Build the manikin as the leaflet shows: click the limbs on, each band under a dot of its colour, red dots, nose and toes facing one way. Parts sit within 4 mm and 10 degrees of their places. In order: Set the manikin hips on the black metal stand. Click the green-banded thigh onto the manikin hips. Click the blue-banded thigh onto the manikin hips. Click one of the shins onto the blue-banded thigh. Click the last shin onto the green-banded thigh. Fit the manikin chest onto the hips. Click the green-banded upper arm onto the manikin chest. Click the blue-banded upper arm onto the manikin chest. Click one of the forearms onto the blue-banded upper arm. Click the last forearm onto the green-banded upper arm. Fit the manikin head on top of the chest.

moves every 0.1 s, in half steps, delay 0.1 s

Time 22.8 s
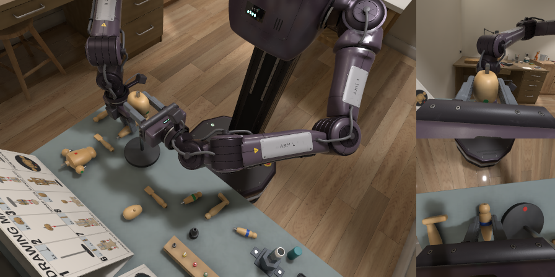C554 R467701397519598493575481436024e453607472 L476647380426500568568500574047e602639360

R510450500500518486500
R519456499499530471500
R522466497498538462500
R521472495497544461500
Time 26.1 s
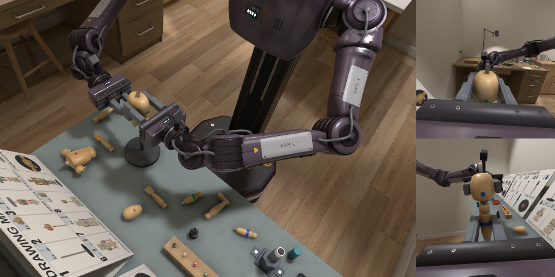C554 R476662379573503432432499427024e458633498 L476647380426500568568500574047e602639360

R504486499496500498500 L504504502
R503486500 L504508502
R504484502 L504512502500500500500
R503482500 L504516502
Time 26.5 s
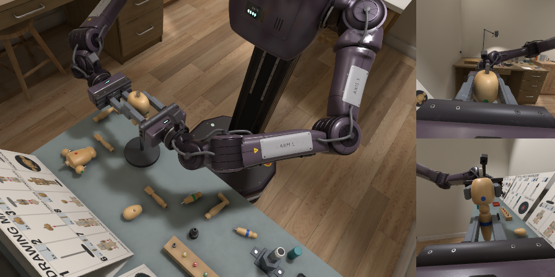C554 R476661379573502432432500427024e458633499 L476647380427499568568500573047e602639360

R504480499 L504520502
R504480499
hold
hold
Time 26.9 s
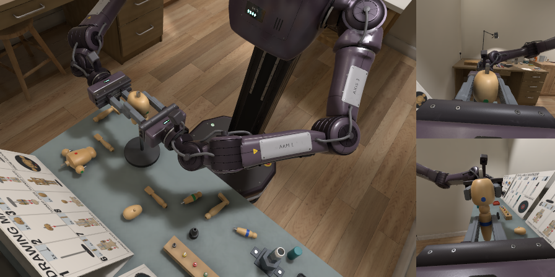C554 R476660380573504432432500427024e458633499 L476647380427498568568501573047e602639360

R504486499 L504516502
R504490499 L504510502
R504494499 L504506502
R504498499496500498517 L504500502
hold
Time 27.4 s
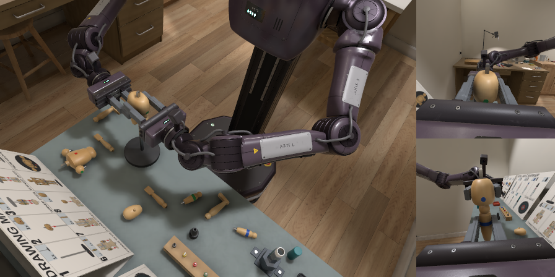C554 R476660379574502432432499426024e458633498 L476646380426500568568501574047e602639360

L504502502
R504506502502500499500
R502506506
R485502520
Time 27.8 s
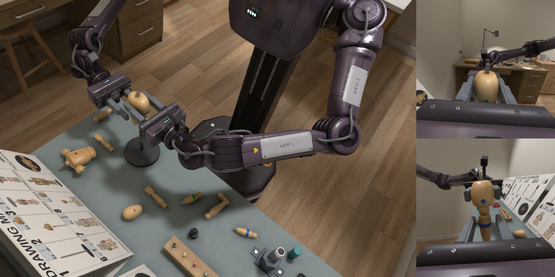C554 R476660379574501432432499426041e458633498 L476647380426500568568500574047e602639360

R469500536500500503500
R468500542495492518500
R477500540491484536500
R487502534489478547500
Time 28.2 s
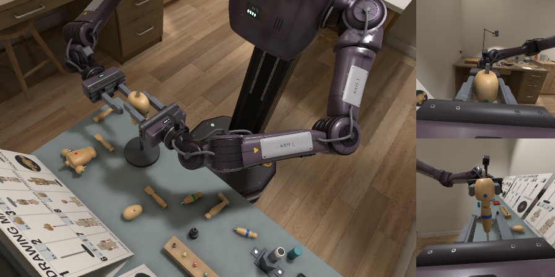C554 R470660386576507435436491424041e455626500 L476647380426500568568500574047e602639360

R494506526488474552497
R494510519488470552500
R491514516492468552500
R489516515493468553500
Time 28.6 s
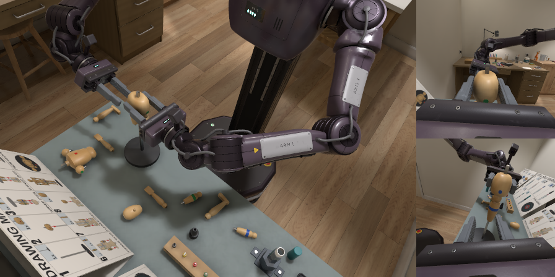C554 R467663392581532450462463415040e451611492 L476647380426500568568500574047e602639360

R486520515495466552500
R482522513497464551500
R477524509498464550500
R475526510500464549500
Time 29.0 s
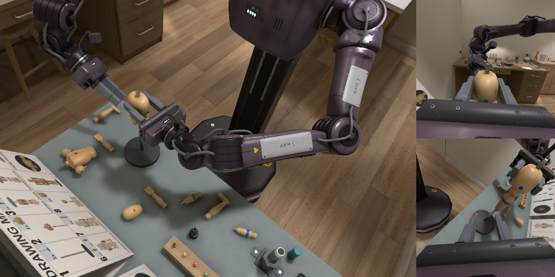C554 R462668395573561468502452412038e451597480 L476647380426500568568500574047e602639360

R471528511503462549500
R466530511505462550500
R464532511507462549500
R460534513509462548500
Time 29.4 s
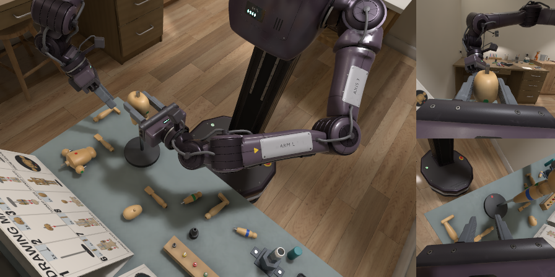C554 R455675397551585489544463418038e454588469 L476647380426500568568500574047e602639360

R458534517509464545500
R460532523511468541500
R465532527512472535500e513502466
R475534530511480526500
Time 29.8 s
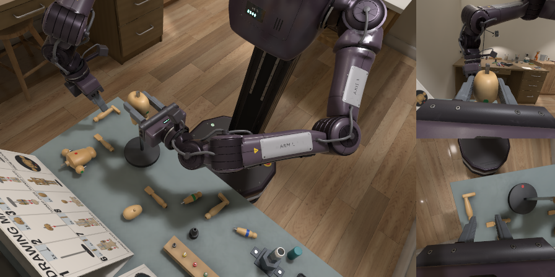C554 R445682401522597506573488432038e458584462 L476647380426500568568500574047e602639360

R483538531510488518500
R494536523
R502530510e497530495
R505516504500500503500e498526494
